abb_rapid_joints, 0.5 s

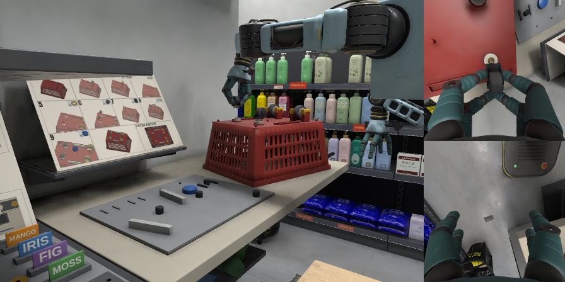R joints -12 15 7 126 18 -115 -87, 334 -302 46, 0 0 -100, 0 100 0, 112, tips 19 -66 131, 19 66 131, -19 66 131, -19 -66 131. L joints 90 23 -82 61 -105 104 118, 596 201 251, 2 22 -98, 13 97 22, 19, tips 18 17 130, 19 -18 131, -19 -4 125, -19 5 126. Torso joints 741. Base. Camera -363 887 303, 84 -51 -17, -52 -85 0
T_ROB_R: MoveAbsJ [-11.7,14.8,7.2,126.0,17.6,-114.8,-86.7], vmax, fine, tool0;
T_ROB_R: g_MoveTo 111.7;
T_ROB_R: Set_thumb [18.6,-65.8,131.2];
T_ROB_R: Set_index [18.6,65.7,131.2];
T_ROB_R: Set_middle [-18.6,65.7,131.2];
T_ROB_R: Set_ring [-18.6,-65.7,131.2];
T_ROB_L: MoveAbsJ [90.0,22.8,-82.0,60.8,-105.0,103.6,118.4], vmax, fine, tool0;
T_ROB_L: g_MoveTo 18.9;
T_ROB_L: Set_thumb [18.3,16.8,129.6];
T_ROB_L: Set_index [18.6,-18.3,130.7];
T_ROB_L: Set_middle [-18.6,-4.4,125.4];
T_ROB_L: Set_ring [-18.6,5.3,126.0];
Set_torso [740.7];
Set_base [0.0,0.0,0.0];

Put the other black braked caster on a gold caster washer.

T_ROB_L: MoveAbsJ [86.3,27.1,-80.9,65.4,-103.9,99.8,118.9], vmax, fine, tool0;
T_ROB_L: g_MoveTo 4.4;
T_ROB_L: Set_thumb [18.3,-8.2,117.6];
T_ROB_L: Set_index [18.6,24.7,99.7];
T_ROB_L: Set_middle [-18.6,20.5,107.8];
T_ROB_L: Set_ring [-18.6,-20.3,108.3];
Set_base [0.2,0.1,0.0];
